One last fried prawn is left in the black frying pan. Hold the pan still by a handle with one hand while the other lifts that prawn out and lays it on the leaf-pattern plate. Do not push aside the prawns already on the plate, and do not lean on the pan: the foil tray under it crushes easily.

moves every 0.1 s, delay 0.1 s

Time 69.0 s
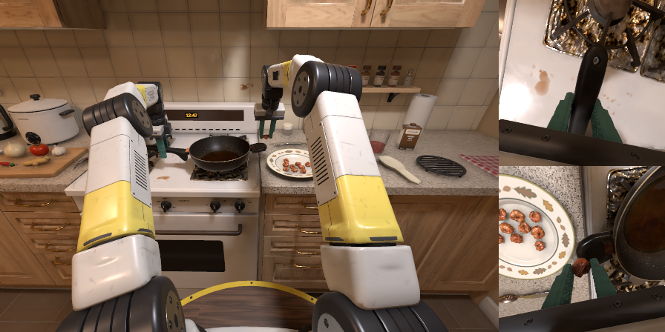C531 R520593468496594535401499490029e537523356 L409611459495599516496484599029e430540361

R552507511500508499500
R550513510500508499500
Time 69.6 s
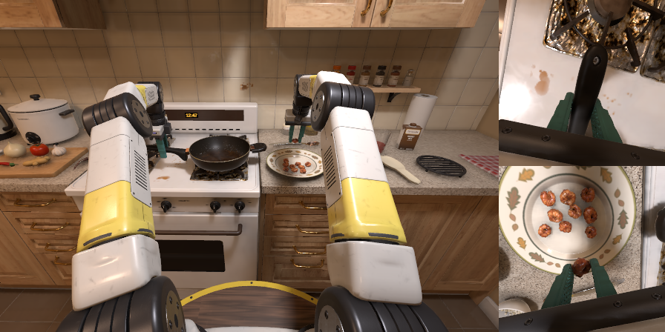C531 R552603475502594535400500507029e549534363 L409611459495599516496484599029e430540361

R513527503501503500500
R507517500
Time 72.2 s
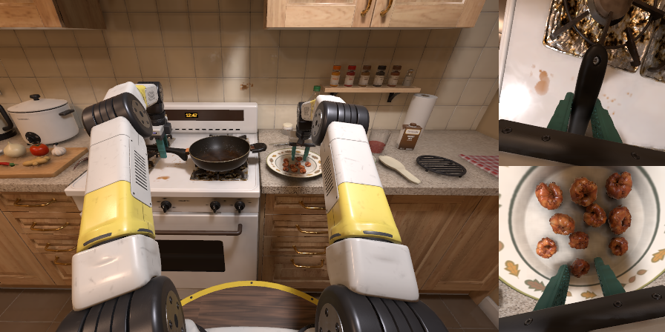C531 R558626478504594534401500511042e550544367 L409611459495599516496484599029e430540361

R500479495
R500475492500500500513
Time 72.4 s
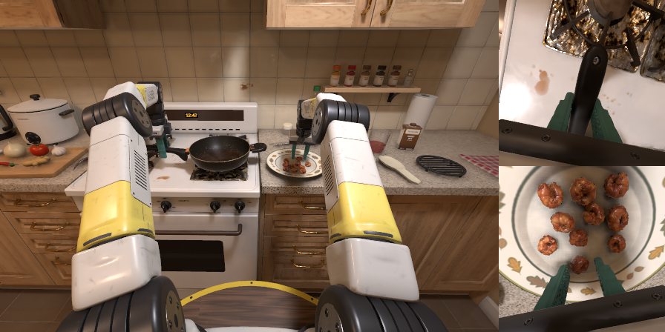C531 R558622477504594534401500511042e550541366 L409610459495599516496484599045e430540361

R500470487
R499468481500500500533
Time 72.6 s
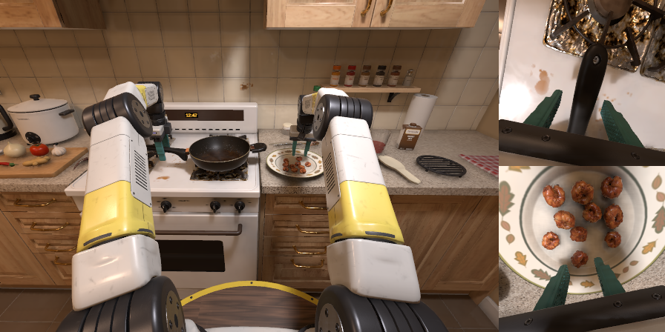C531 R557616476504594534401500511042e550536363 L409610459495599516496484599065e430540361

R498467477
R498469474500500500540 L501498498500500500504
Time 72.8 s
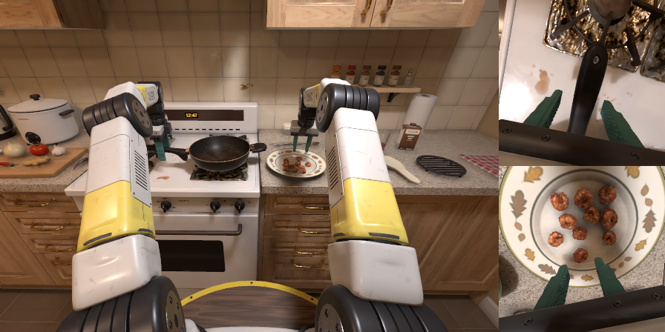C531 R557611473504594535401500511052e551532361 L409611459495599515496484599065e430540361

R498471473500500500519 L501492497
R499473474500500500512 L502484496501500500514
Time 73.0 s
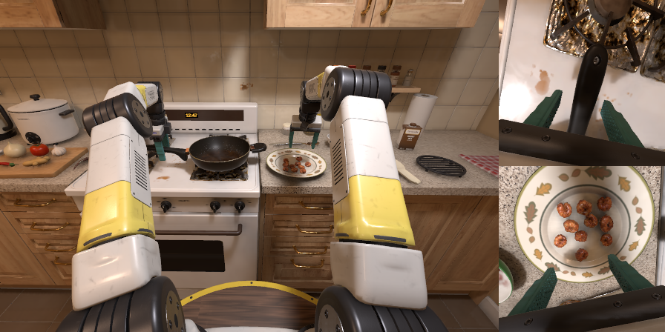C531 R556602466504593535401500511093e551520353 L409610459495599515496485599065e430540361

R499477477 L502474493
R499481481499500500506 L503467489500500500515
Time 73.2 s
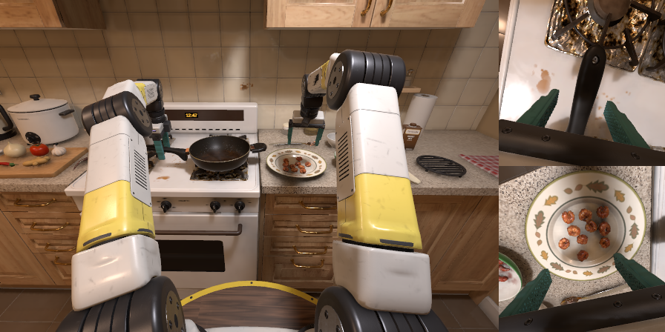C531 R556598462504593536401500511105e551517350 L410607459495599516496484599079e430538361

R500486486 L506463482
R500490491 L508464475500500500511
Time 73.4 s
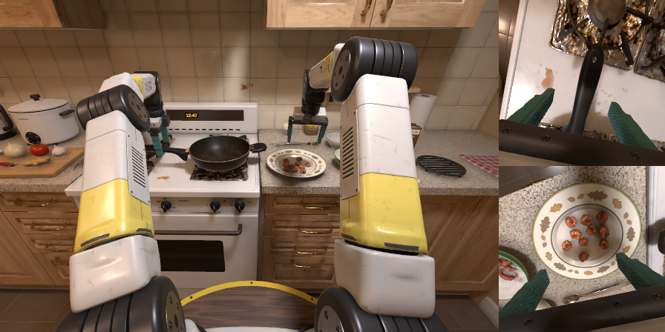C531 R556593457504594535401500511110e551512345 L410598456495599516496484599094e431531356

R500495495 L508468473
L507475475499500500505
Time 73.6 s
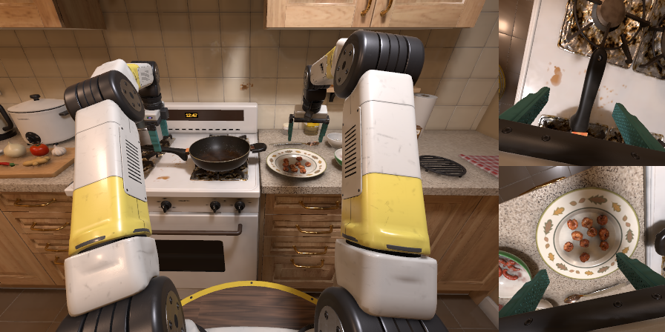C531 R556591456504594535401500511110e551511344 L412592452495599516496484599105e431526353

L505483481
L504489487
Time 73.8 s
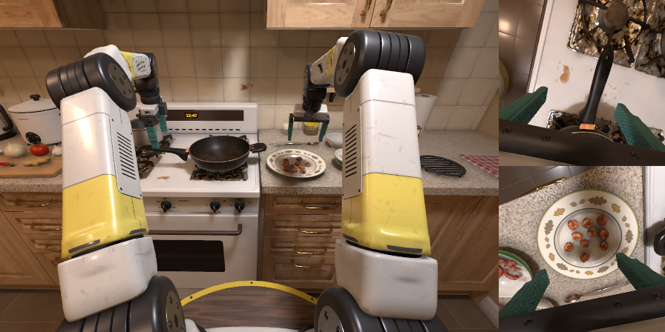C531 R556591456504594535401500511110e551511345 L413586446495599516496484599110e431519348

L502494493
hold
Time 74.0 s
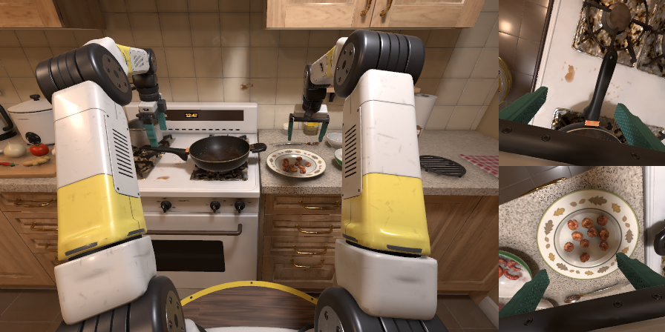C531 R556591456504594535401500511110e551511345 L414583443495599516496484599110e432516345

hold
hold
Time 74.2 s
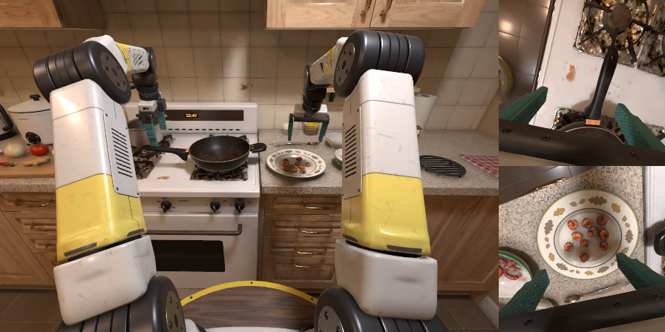C531 R556591456504594535401500511110e551511345 L414583443495599515496484599110e432516345

hold
L500499499
L499499499
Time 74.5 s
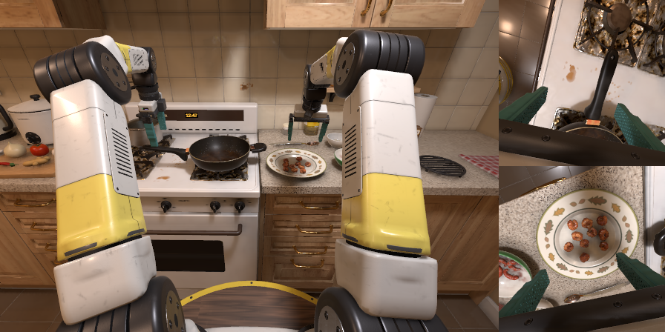C531 R556591456504594535401500511110e551511345 L414583443495599515496484599110e432516345

hold
hold
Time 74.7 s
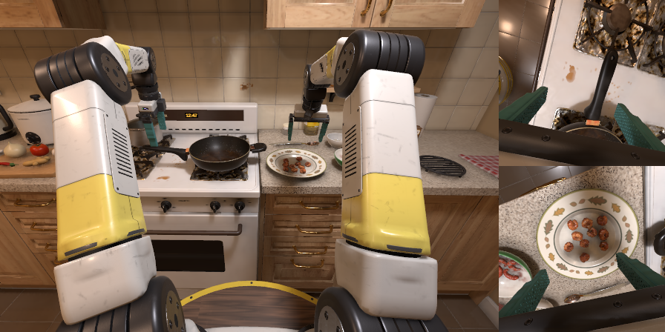C531 R556591456504594535401500511110e551511345 L414583443495599515496484599110e431517345

hold
hold
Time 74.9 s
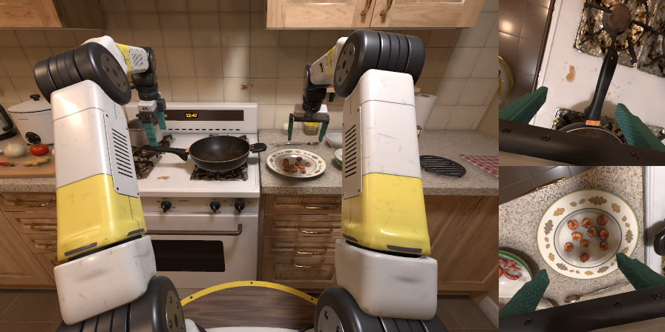C531 R556591456504594535401500511110e551511345 L414583443495599515496485599110e431517345

hold
hold
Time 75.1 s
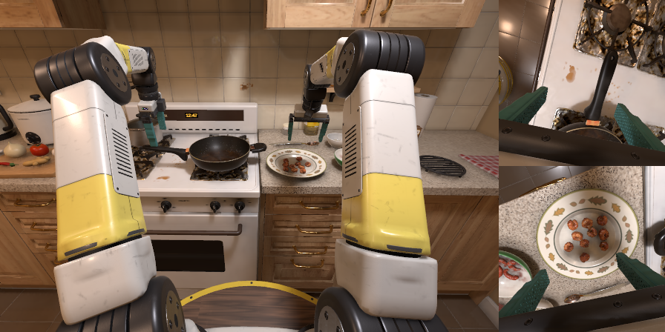C531 R556591456504594535401500511110e551511345 L414583443495599515496485599110e431517345

hold
hold
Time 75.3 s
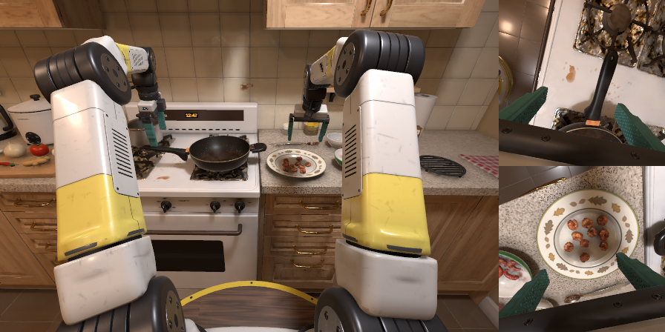C531 R556591456504594535401500511110e551511345 L414583443495599515496484599110e431517345

hold
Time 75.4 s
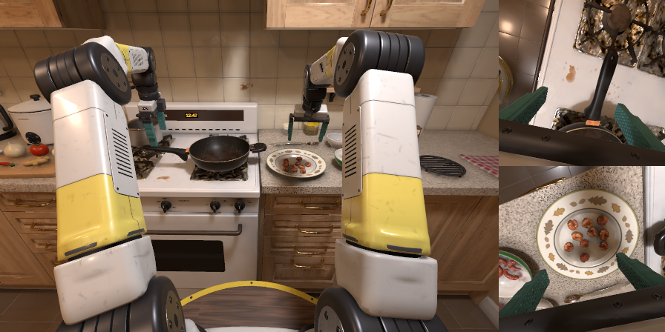C531 R556591456504594535401500511110e551511345 L414583443495599515496484599110e431517345

hold
hold
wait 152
done
